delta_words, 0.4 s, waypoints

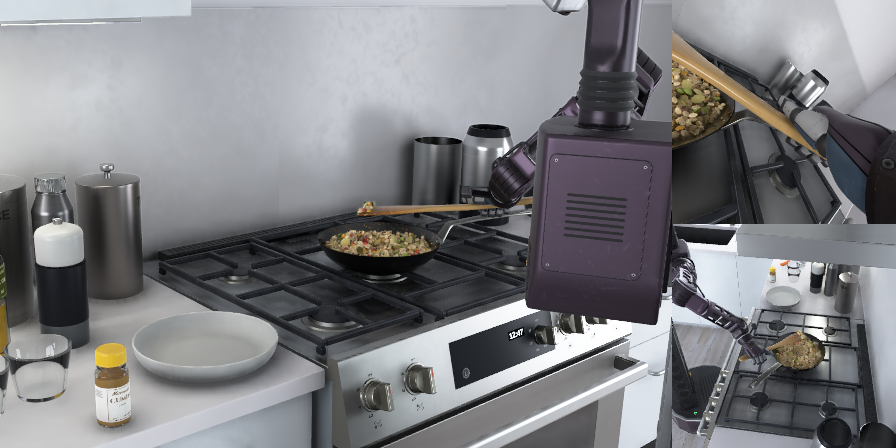R 305 472 1720, -7 94 32, 5 -32 95, 0, tips 54 81 67, 19 39 58, 4 39 55, -10 37 51, -24 40 48. Camera 580, 0 26 96, 100 -2 0

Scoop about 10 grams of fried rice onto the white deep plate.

R left 40 up 3 near 32 ccw 7 tipleft 2t499500500i501501498m500501498r500501499l500500500
